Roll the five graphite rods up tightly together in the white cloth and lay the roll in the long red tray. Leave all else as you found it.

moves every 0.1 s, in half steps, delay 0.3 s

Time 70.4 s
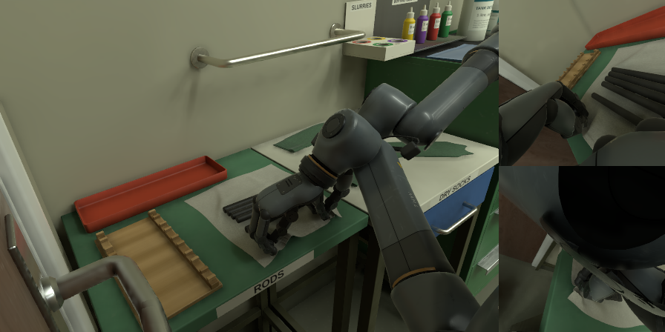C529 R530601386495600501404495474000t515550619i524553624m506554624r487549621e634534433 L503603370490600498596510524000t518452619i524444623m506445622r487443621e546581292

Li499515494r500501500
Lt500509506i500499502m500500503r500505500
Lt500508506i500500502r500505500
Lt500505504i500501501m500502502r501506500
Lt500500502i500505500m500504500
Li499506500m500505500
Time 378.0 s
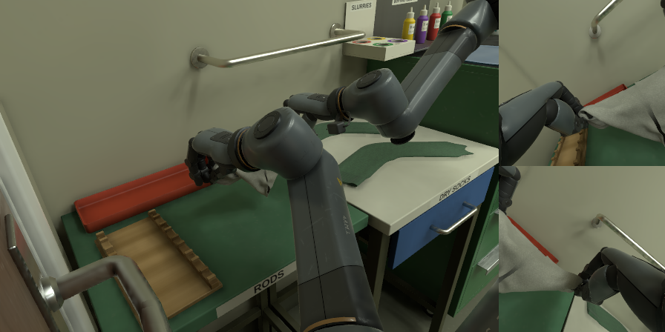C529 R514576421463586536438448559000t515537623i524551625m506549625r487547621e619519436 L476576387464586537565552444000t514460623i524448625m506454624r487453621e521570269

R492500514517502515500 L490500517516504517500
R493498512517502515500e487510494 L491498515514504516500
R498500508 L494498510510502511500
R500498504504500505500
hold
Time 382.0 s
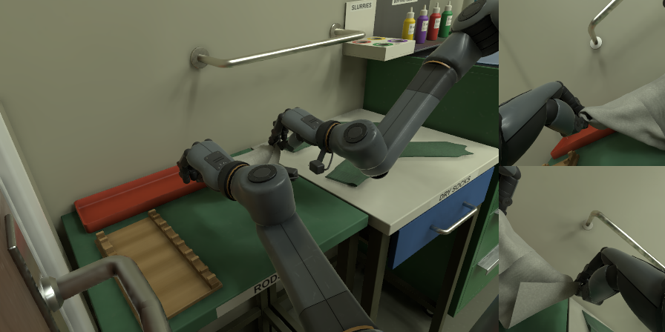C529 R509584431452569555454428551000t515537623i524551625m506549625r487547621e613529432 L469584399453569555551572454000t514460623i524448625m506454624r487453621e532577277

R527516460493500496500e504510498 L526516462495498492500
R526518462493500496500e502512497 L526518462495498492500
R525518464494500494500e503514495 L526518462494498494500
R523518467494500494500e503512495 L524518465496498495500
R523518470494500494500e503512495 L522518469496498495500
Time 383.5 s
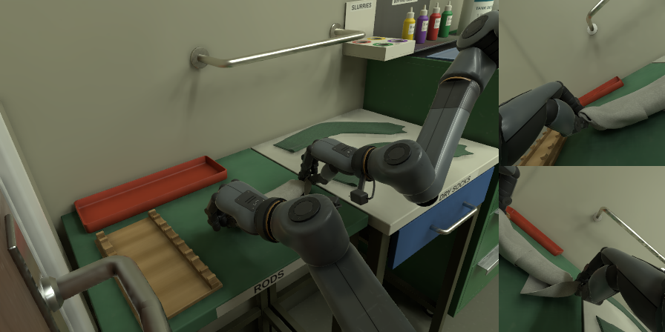C529 R523596410460580545445440559000t515537623i524551625m506549625r487547621e617535431 L483596378461580545563559450000t514460623i524448625m506454624r487453621e542575258

R505504496498500499500 L503504495498500499500
R508508491497500498500 L506508490497498498500
R510508487495500497500 L509508485496498495500
R511506486495500497500 L509506485496498495500
R512504484496500495500 L510504483496500495500
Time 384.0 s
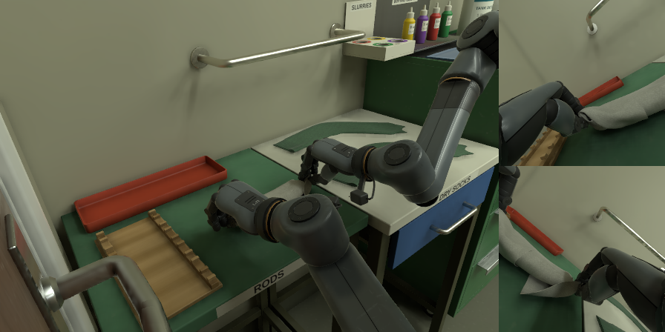C529 R524596410461581544445441559000t515537623i524551625m506549625r487547621e617536430 L484596378461580545563559450000t514460623i524448625m506454624r487453621e543575258

R512504484496500495500 L513504482496500495500
R511504481496500495500 L514504481494500494500e497490482
R513502482495500497500 L513502480493500496500e494490482
R513500482495498497500 L511500481495500497500e499492483
R512500484496500495500 L513500482497498498500e502492485
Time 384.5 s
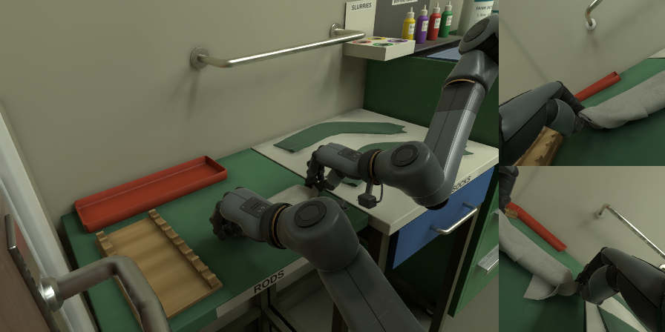C529 R527598406464584541443446562000t515537623i524551625m506549625r487547621e618537430 L487598373464584541566554448000t514460623i524448625m506454624r487453621e544573254

R510500483496500495500 L513498482497498498500e504492486
R510498483 L510498483496500495500e504494486
R509498485497500498500 L509500485e504494486
R509500485497500498500 L511500486497500498500
L508500491
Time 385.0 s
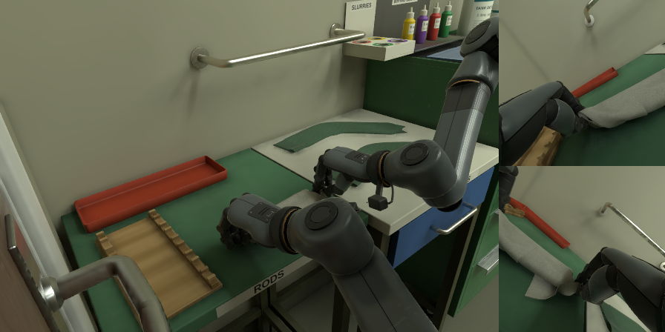C529 R530599401467587537441450563000t515537623i524551625m506549625r487547621e618538430 L490598368466586538568550447000t514460623i524448625m506454624r487453621e544572250

R504500498
hold
hold
hold
hold
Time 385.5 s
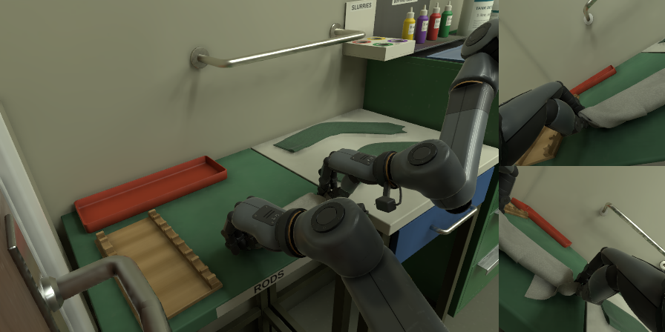C529 R532598399468588536441452564000t515537623i524551625m506549625r487547621e619538430 L492599365468588536569547445000t514460623i524448625m506454624r487453621e545571248

hold
hold
hold
hold
hold
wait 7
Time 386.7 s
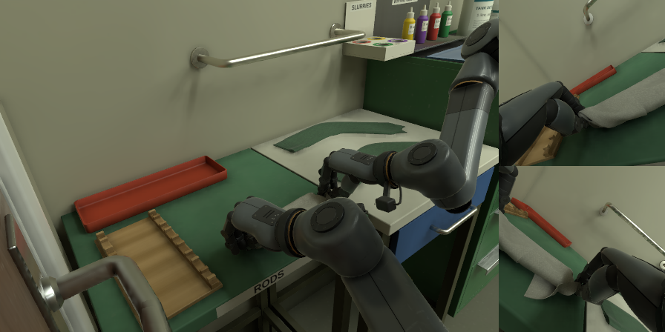C529 R532598399468588536441452564000t515537623i524551625m506549625r487547621e619538430 L492599365468588536569547445000t514460623i524448625m506454624r487453621e545571248

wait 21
R499496502491500492500e500484507 L496496502493500493500
R497494505483500485500 L495492504485500486500
R493490507481500481500 L494490506481500481500
R493490507479500480500 L496490507479500480500
R495490509478500482500 L495488509476500481500
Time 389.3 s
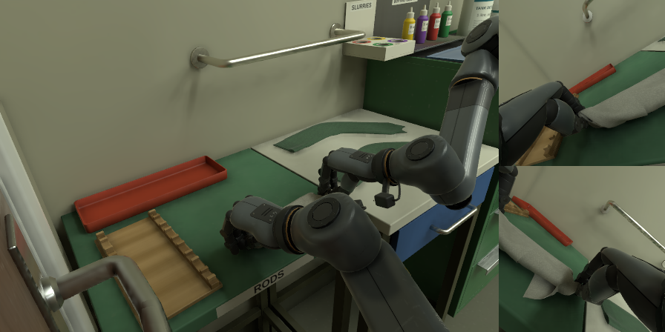C529 R532598399472591531438459567000t515537623i524551625m506549625r487547621e619536431 L492598366472591531571541443000t514460623i524448625m506454624r487453621e541570249

R496490507478500482500e504472512 L495488509476500481500
R495490509478500479500e500468512 L495488509476500481500
R492488509476500478500 L493488507478500479500
R494488510476500478500 L493488507476500478500
R495490509476500481500 L495488509478500479500e459496552
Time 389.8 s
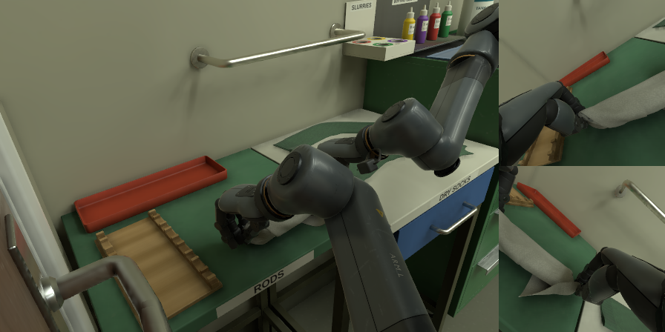C529 R531596400488598514433481572000t515537623i524551625m506549625r487547621e621531433 L491596367488598514576518438000t514460623i524448625m506454624r487453621e531571256

R497492505486500489500 L497490505485502486500
hold
hold
L500498500
hold
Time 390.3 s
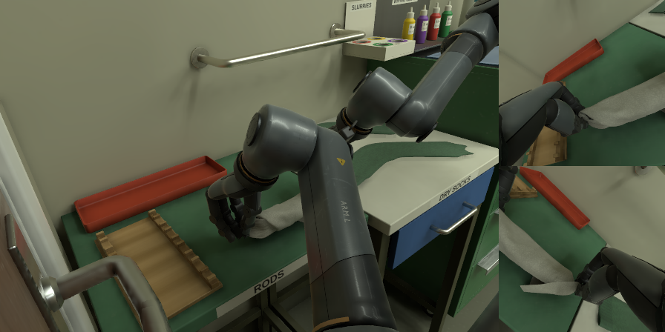C529 R530594402503600496432505573000t515537623i524551625m506549625r487547621e620525435 L490594368504600496577495436000t514460623i524448625m506453624r487453621e521571268

hold
hold
L500500500
hold
R500498500
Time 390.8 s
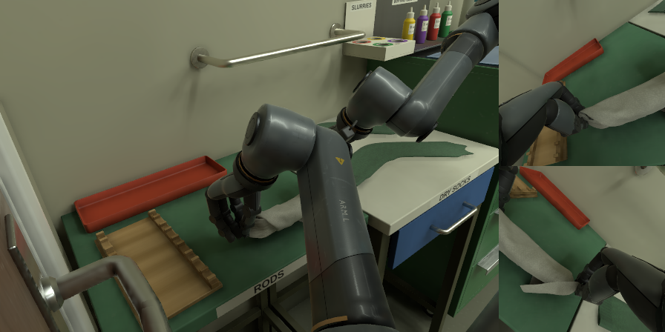C529 R530594401503600496432505573000t515537623i524551625m506549625r487547621e620525435 L490594368504600497577495436000t514460623i524448625m506453624r487453621e521571269

hold
L500498500
R499488502503500502500 L499486502502498504500
R498468503507500507500 L497468505509496508500
R493456507513502510500 L492456509512494512500
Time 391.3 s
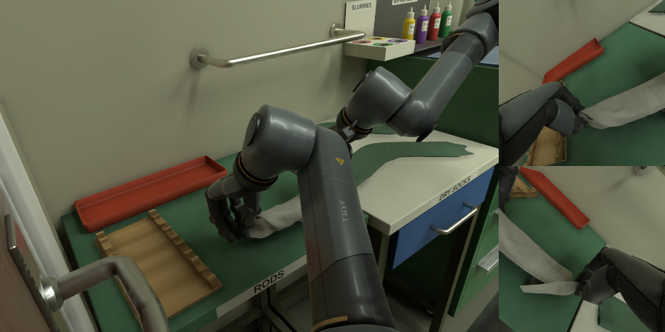C529 R530594401503600496432505573000t515537623i524551625m506549625r487547621e620525435 L490594368504600497577495436000t514460623i524448625m506453624r487453621e521571269

R488456512514502511500e495482504 L485456512512494512500
R478460513512500512500 L478462517513496510500
R467466520513502510500 L466466521513496510500
R455468524513502510500 L451470526513494510500
R441472527513502510500 L436472531514494511500
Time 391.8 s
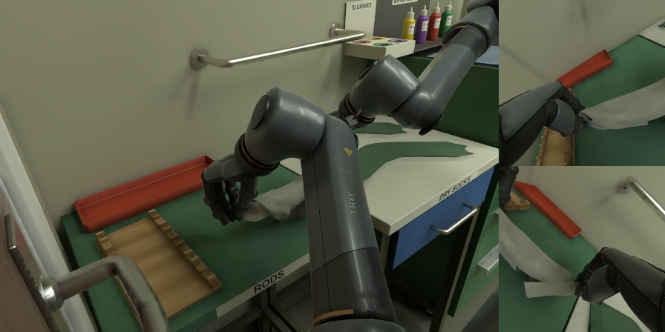C529 R527584404494600506433492574000t515537623i524551625m506549625r487547621e620522436 L487584372495600506579508440000t514460623i524448625m506453624r487453621e520571270

R433476529513502510500e459492491 L428476533514496508500
R428482529511504509500e453494488 L424482533512496507500
R428488529508504510500e457502486 L425490531512496507500
R429494527509502508500e455504482 L426494530512498507500
R428496526509502508500e450500479 L424496528510500506500
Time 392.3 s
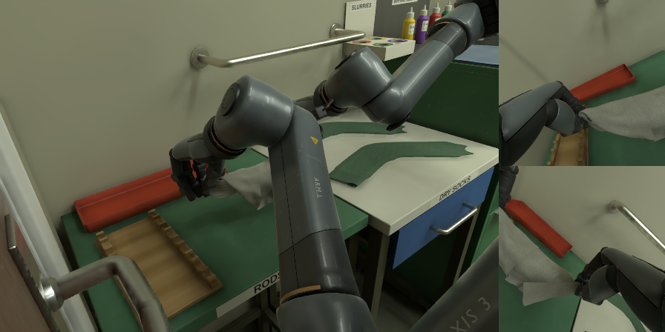C529 R513578411487598517436479573000t515537623i524551625m506549625r487547621e613521434 L472578379487598516581520445000t514460623i524448625m506453624r487453621e517569275

R424498524509502508500 L421498526509500508500
R424500524507502507500 L421500526507498507500
R424498524507502507500 L422500527509498505500
R430498525506502506500 L427498528509500505500
R438500525506502506500e456500468 L436500529507500504500e476480528
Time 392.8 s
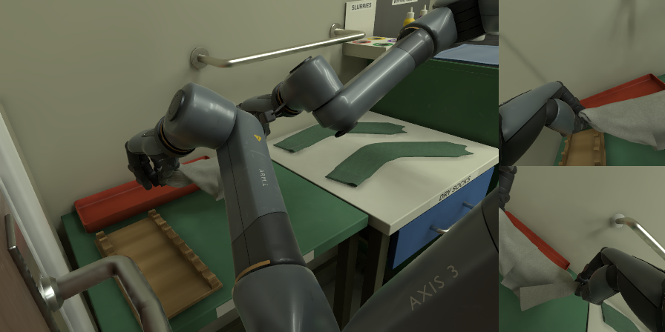C529 R490577418480595525440468573000t515537623i524551625m506549625r487547621e597522427 L448577388480595525580530448000t514460623i524448625m506453624r487453621e510565283

R447500526506502506500 L446500528505500503500
R454498526504502505500 L450500528505502503500
R460500527505502503500 L457500528505502503500
R463500526505502503500 L460498527504502505500
R464500525504502505500 L463500526504502505500
